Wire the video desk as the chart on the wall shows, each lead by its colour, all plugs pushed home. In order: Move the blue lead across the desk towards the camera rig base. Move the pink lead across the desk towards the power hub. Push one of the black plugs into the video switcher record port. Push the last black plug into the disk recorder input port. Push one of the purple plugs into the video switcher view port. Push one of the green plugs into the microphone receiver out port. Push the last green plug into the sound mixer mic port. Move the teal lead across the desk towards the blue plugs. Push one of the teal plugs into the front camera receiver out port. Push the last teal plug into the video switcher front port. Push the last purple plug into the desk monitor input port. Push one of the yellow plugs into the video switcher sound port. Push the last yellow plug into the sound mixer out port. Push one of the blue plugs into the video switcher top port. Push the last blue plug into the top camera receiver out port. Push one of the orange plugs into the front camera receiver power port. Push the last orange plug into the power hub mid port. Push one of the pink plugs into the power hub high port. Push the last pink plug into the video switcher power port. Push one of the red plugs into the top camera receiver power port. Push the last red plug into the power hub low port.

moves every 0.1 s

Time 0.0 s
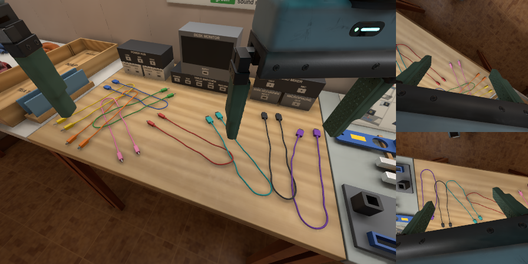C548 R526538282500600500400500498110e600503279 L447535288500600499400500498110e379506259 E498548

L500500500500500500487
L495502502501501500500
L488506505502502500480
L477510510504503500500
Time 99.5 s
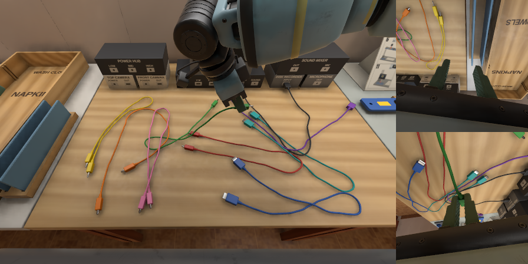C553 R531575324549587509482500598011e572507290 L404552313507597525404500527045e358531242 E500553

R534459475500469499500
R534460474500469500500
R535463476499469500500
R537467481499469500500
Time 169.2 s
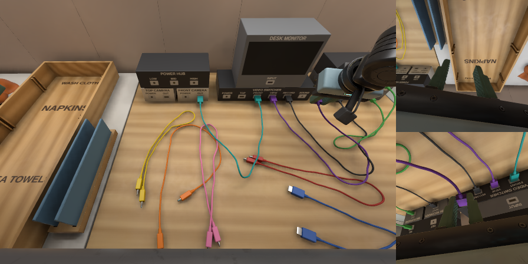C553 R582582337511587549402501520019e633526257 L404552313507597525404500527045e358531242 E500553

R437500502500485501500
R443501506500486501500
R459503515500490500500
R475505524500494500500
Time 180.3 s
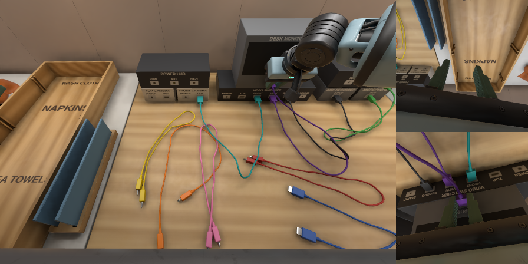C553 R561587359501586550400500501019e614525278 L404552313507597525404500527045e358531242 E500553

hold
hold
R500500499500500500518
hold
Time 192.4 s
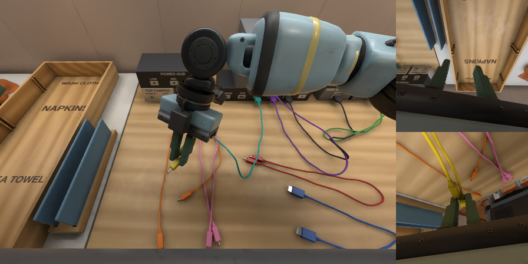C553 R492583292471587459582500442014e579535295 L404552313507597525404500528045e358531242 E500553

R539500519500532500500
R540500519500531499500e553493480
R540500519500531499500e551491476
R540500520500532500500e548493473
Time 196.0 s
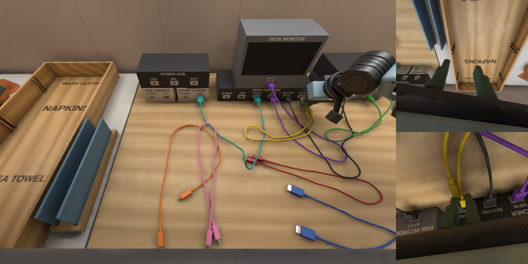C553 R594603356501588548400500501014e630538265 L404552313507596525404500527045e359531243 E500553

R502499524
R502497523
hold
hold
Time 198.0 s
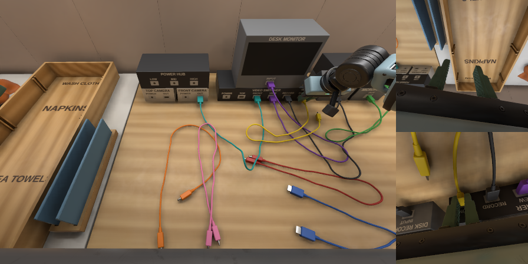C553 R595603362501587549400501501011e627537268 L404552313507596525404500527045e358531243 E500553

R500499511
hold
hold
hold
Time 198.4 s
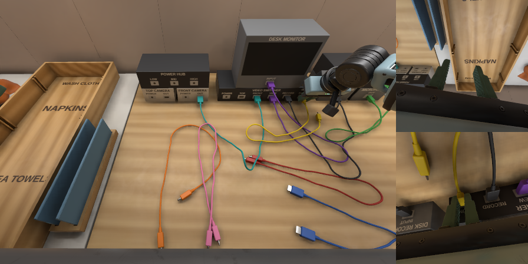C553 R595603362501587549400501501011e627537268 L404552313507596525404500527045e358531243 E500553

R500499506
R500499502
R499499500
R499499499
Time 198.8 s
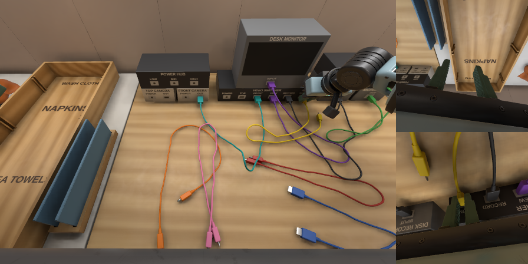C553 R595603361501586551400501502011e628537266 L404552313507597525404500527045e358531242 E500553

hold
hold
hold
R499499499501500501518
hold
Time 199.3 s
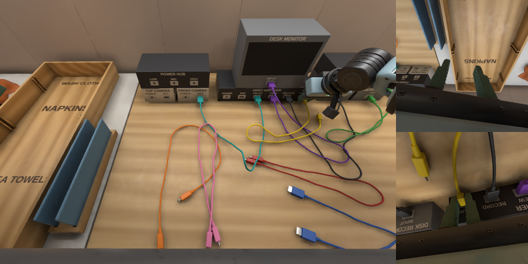C553 R595602361501586552400500502021e628538266 L404552313507597525404500527045e358531242 E500553

hold
hold
R501496497
R501488491
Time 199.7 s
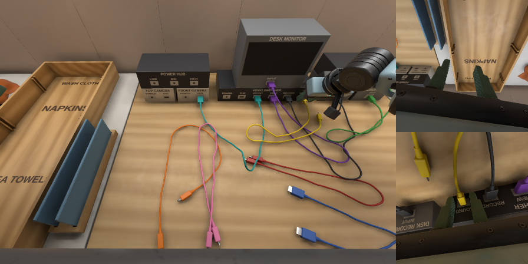C553 R595601359501586552400500501029e629537265 L404552313507597525404500527045e358531242 E500553

R503480482500503499500
R507476474499508499500
R511479471499514500500e513491481
R515488471499519501500e510494483
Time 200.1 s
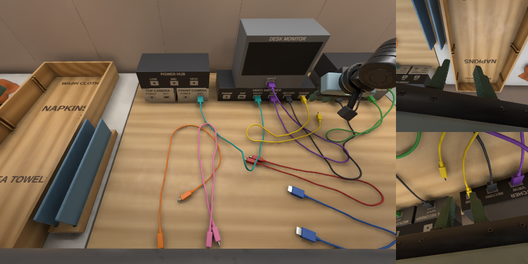C553 R598592348509586551401500517029e634534258 L404552313507597525404500527045e358531242 E500553

R516496476499519500500e507498487
R512499483499515500500e504498492
R507499490499509500500
R503499496499504500500
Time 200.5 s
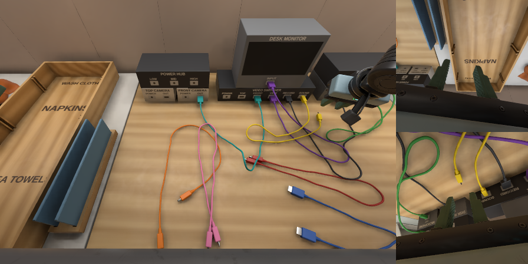C553 R603591342518586547406500535029e636533253 L404552313507597525404500527045e358531242 E500553

hold
hold
R500509500500499500500
R499518499
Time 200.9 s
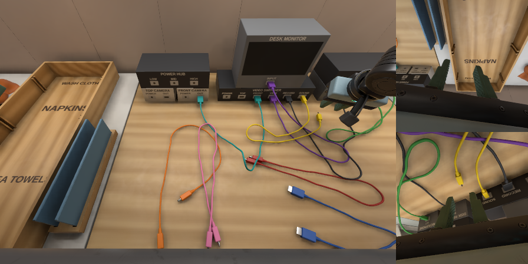C553 R603594341518587547406500535029e636533254 L404552313507597525404500527045e358531242 E500553

R499526499500498500500
R499528499
R499525499
R499519500
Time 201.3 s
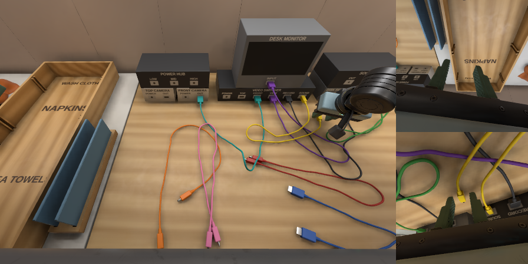C553 R602604341517587547406500533029e636537254 L404552313507597525404500527045e358531242 E500553

R500510500
R500503500500500500471
hold
hold
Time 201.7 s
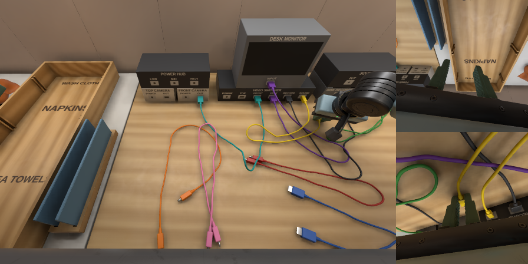C553 R602606341517587547406500533011e636538255 L404552313507597525404500527045e359531242 E500553

hold
R502499500
R502491500
R503479500500498500500
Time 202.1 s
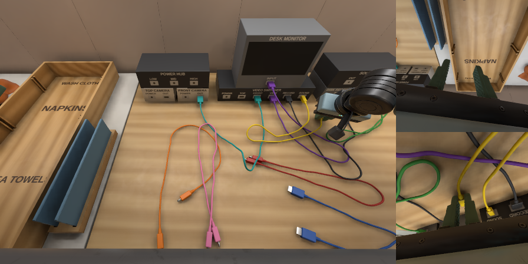C553 R602603341517587547406500533011e636538254 L404552313507597525404500527045e358531242 E500553

R510465500500495500500e507487488
R520458500500492500500
R533462500500486501500
R543472501500482500500
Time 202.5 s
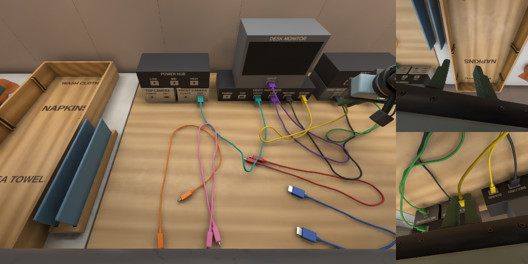C553 R614587341509587549401500517011e640534246 L404552313507597525404500527045e359531242 E500553

R541482505500483500500
R529491510500487500500
R515499515500493499500
R505504517
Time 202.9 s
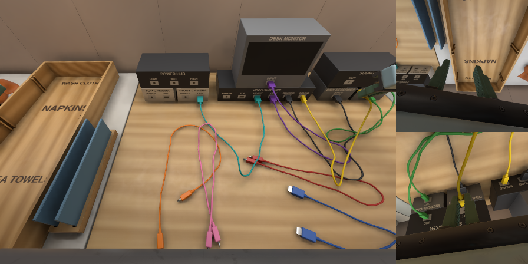C553 R624584346501587550400500501011e641535243 L404552313507597525404500527045e358531242 E500553

R501504511
R500501504
hold
hold
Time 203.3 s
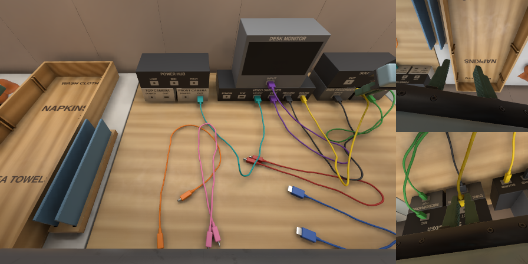C553 R624585348501587550400501502011e640535245 L404552313507597525404500527045e358531242 E500553

R502503509504500500500
R504506517508500500500
R504506518507500500500e498501506
R502503516504500500500e496499509
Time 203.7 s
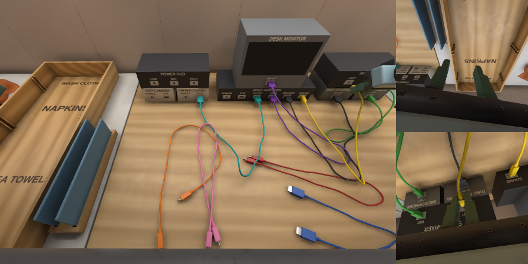C553 R626587354501582557400501502011e639536247 L404552313507597525404500528045e358531242 E500553

R501501514e495498510
R500501512e495498510
R500499512
R499499513501500500500
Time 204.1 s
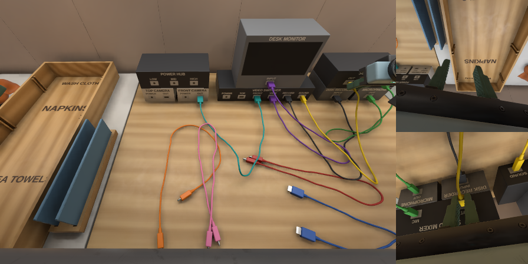C553 R626587359501582557400500501011e637535252 L404552313507596525404500527045e358531242 E500553

R499499510
hold
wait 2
R500499503
R500499501
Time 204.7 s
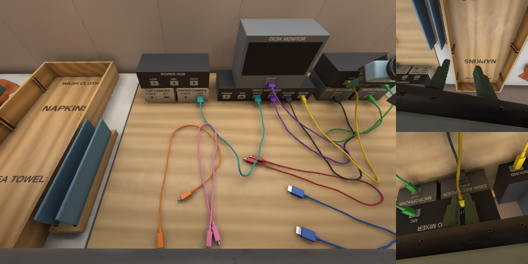C553 R626587360501582557400501502011e637535253 L404552313507596525404500527045e358531242 E500553

R499499500
R499499499
R499499499
hold
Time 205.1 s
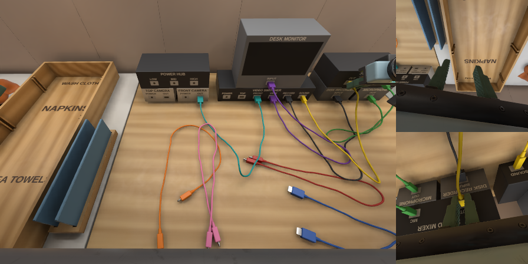C553 R626587359501582558400501502011e637535252 L404552313507597525404500527045e358531242 E500553

hold
R499499499500500501518
hold
hold
hold
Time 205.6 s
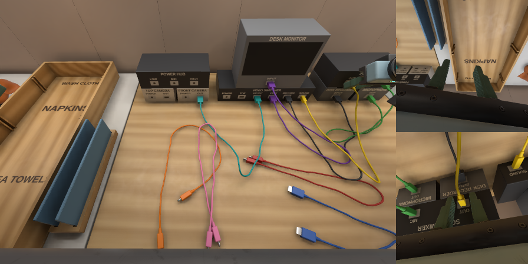C553 R626587359501582558400500502029e637535252 L404552313507597525404500527045e358531242 E500553

R501498495
R500492487
R497486476500498500500
R492482465500495500500
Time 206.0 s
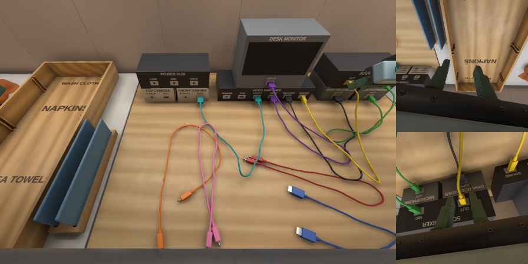C553 R625584353500582558400500500029e640535246 L404552313507597525404500528045e358531242 E500553

R482484459499490500500
R469490456498482500500
R458495456498476499503
R453499457497473499500
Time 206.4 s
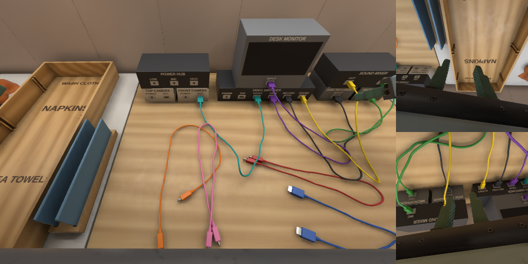C553 R613579335488582555403501477032e644537232 L404552313507597525404500528045e358531242 E500553

R449501457497471500500
R449502457497471500500
R450501457497471499503
R450502457497470499500
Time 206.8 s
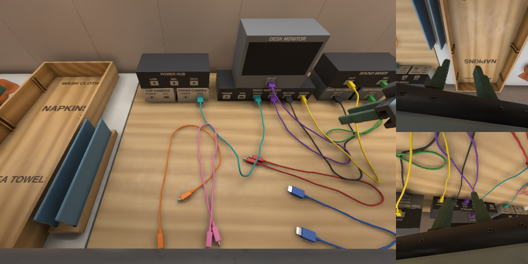C553 R591579317468585542421501439035e645538226 L404552313507597525404500527045e358531242 E500553

R452502458498471499500
R456502460498474499500
R464501468498478499500
R475501477499484499500e499494507 Le501500500
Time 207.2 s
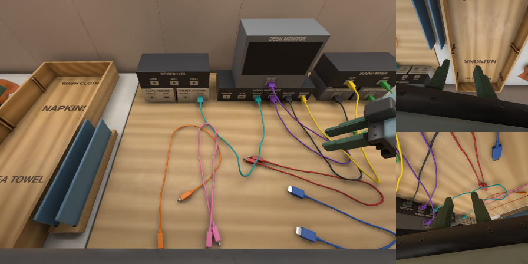C553 R572580300457586526450501414035e645538228 L404552313507597525404500527045e358531242 E500553

R485501486499491500503
hold
R498500499499499500500
hold
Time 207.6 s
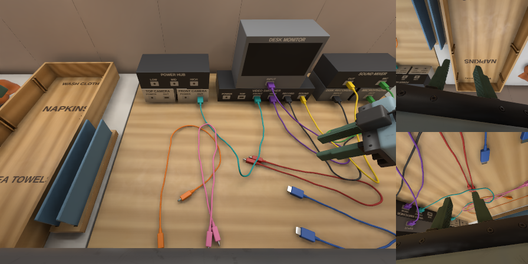C553 R568580297455587522457500410038e645537229 L404553313507597525404500528045e358531242 E500553

R500500500
hold
hold
hold
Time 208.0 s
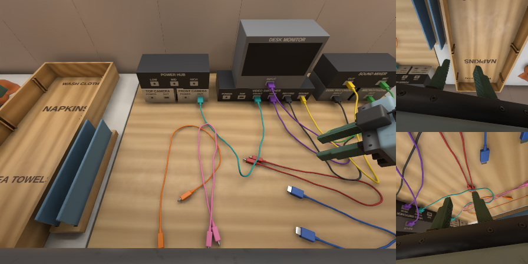C553 R568580297455587521457500410038e645537229 L404552313507597525404500527045e358531242 E500553

B495500500
B483501500
B469502500
R500498496501500500500 B460503500
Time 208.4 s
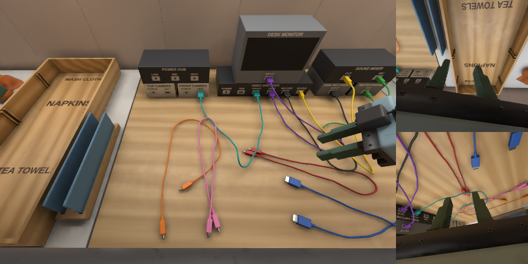C554 R568581297455587521457500410038e645537231 L404553313507597525404500527045e359531244 E500553

B462502500
B475501500
hold
hold
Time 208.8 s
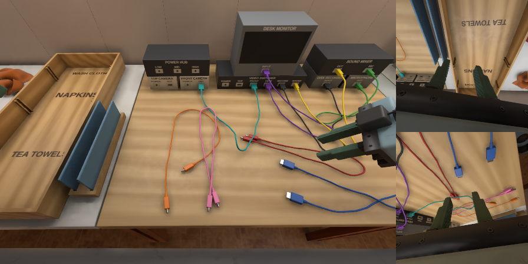C553 R568580297455587522457500410038e645537229 L404552313507596525404500527045e358531242 E500553

hold
hold
hold
hold
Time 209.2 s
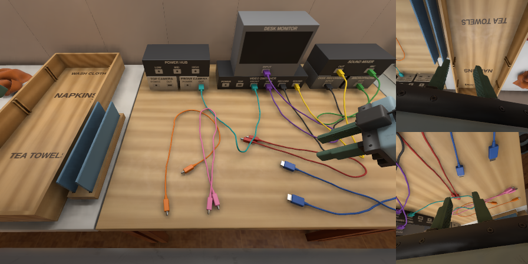C553 R568580297455587522457500410038e645537229 L404552313507597525404500527045e358531242 E500553

hold
hold
hold
R498509500
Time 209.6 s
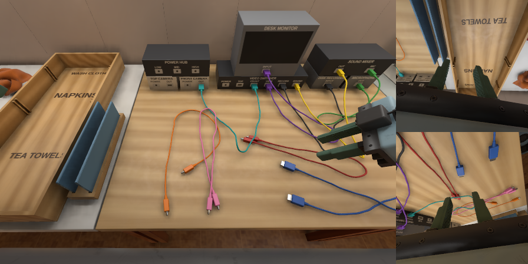C553 R568581297455587522457500410038e645537229 L404552313507597525404500527045e358531242 E500553

R495520501500501500500
R493531502
R492538502500501500500
R492539501500502500500
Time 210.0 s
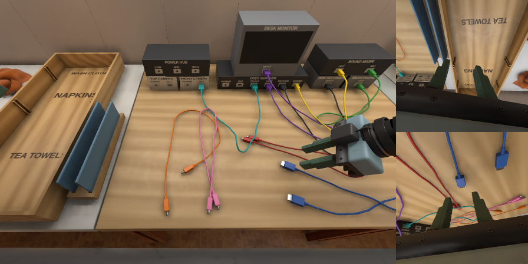C553 R565595298456587522455500410038e644539232 L404552313507597525404500527045e358531242 E500553

R494536501
R497528500
R500520500
R501511500
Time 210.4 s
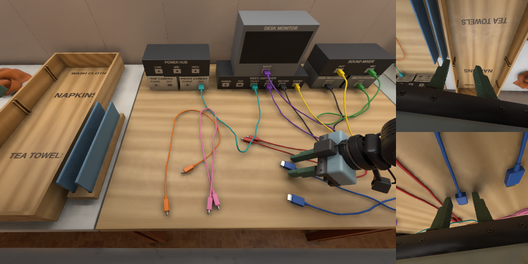C553 R564606298456587523455500411038e644542235 L404552313507597525404500527045e358531242 E500553

R500503500500500500462
hold
R500500500
hold
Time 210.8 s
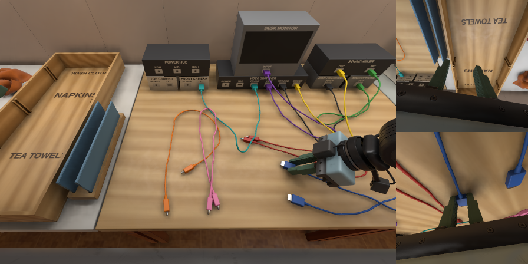C553 R564607298456587523455500411019e644542235 L404553313507597525404500528045e358531242 E500553

R500498500
R500490500
R500479501
R499467503500501500500
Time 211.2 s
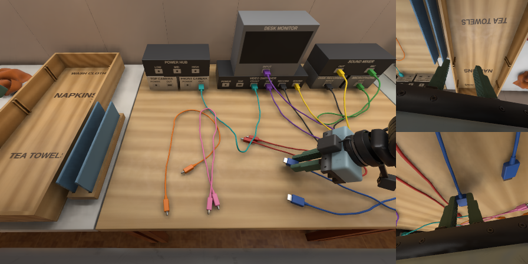C553 R564600298456587523454500411019e644541234 L404552313507597525404500527045e358531242 E500553

R497459507500504500500e499488502 Le501500500
R492461518500510500500
R486468531500517500500
R481482543500523500500
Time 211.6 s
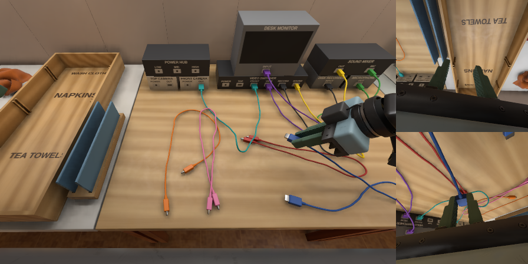C553 R560585308461587531438500422019e642536241 L404552313507597525404500527045e358531242 E500553

R478493551500527500500
R477499553501529500500e471486552
R477500553501530500500e464486552
R478500552501530500500e459490550
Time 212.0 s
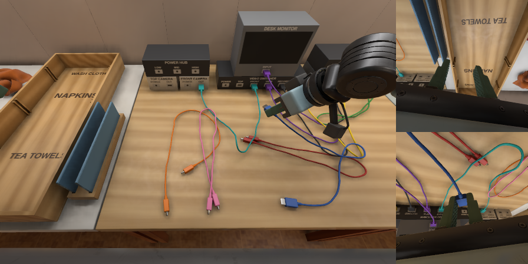C553 R550584331477587544411500455019e629530263 L404553313507597525404500527045e358531242 E500553

R479501551501530500500e456493546
R479503552501528500500
R482509549500525499500
R486515543500519499500
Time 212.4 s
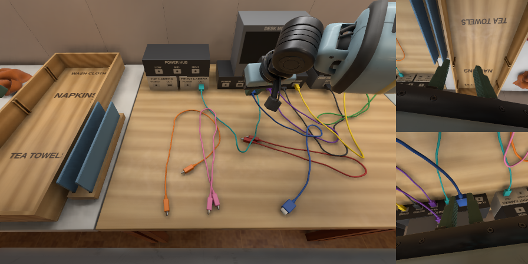C553 R542586353497587549400500493019e610529282 L404553313507597525404500527045e358531242 E500553

R492521536501512500500
R497526529501506500500e480513512
R500527523e484512509
R501524518
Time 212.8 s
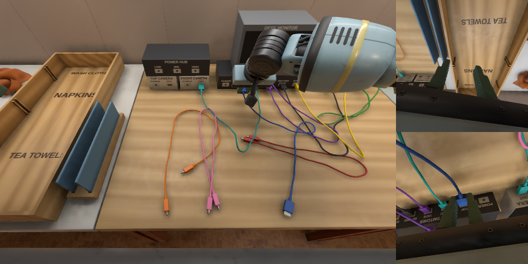C553 R540596365501587550400500501019e598534289 L404552313507597525404500527045e358531242 E500553

R501519513
R501512507
hold
hold
hold
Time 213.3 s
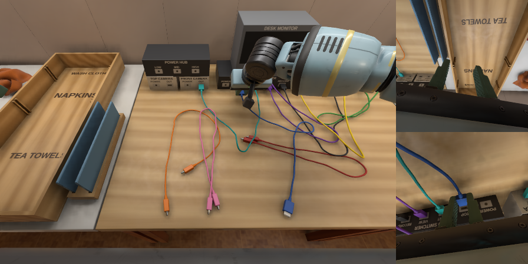C553 R541600368501587550400500501019e596537290 L404553313507597525404500528045e358531242 E500553

R502503508
R504505515501500500500
R503505516
R501503515
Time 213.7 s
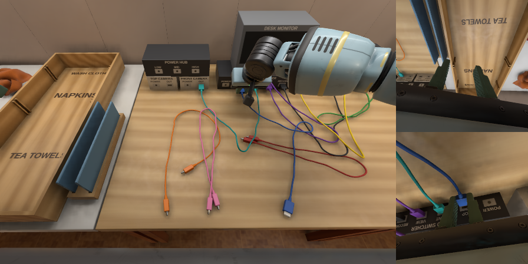C553 R542602373501586551400500501019e594539291 L404553313507597525404500527045e358531242 E500553

R500501513
R500500512
R500500512
R500500514
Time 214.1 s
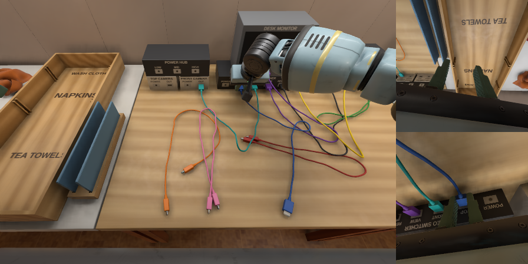C553 R542603377501587550400501501019e590541293 L404552313507596525404500527045e358531242 E500553

R501500512
hold
R501500509
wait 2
R500500505
R500500501e505497498
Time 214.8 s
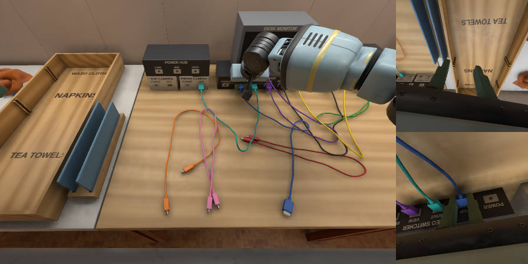C553 R542603378501587549400501501019e590541293 L404552313507596525404500527045e358531242 E500553

R500500499e505496498
R500500498e503498499
Re502500499
R500499498
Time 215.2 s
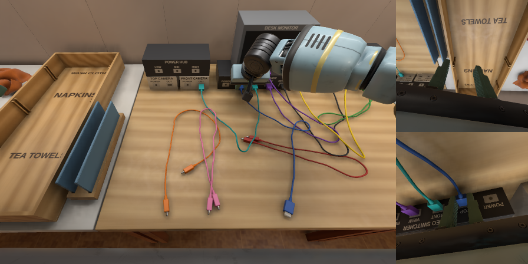C553 R542602377501586551400500501019e591540292 L404552313507597525404500527045e358531242 E500553

hold
hold
R500499498500500500518
hold
hold
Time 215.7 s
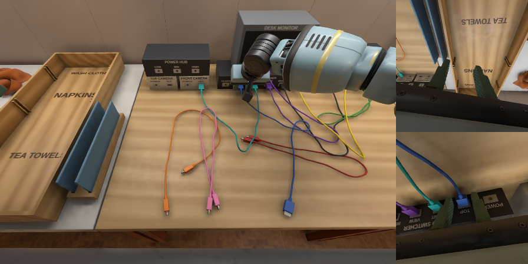C553 R542602377501586551400500501037e591540292 L404552313507597525404500527045e358531242 E500553

hold
R500496496
R500487490
R500475483
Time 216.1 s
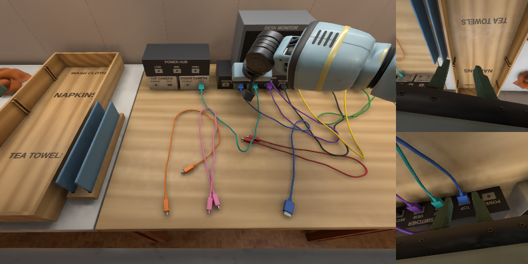C553 R542598374501586551400500501037e593538291 L404552313507597525404500528045e358531242 E500553

R500466475e518478491
R501464469500495500500e524476487
R501469465499488500500e530481484
R502480463499481500500e532489480
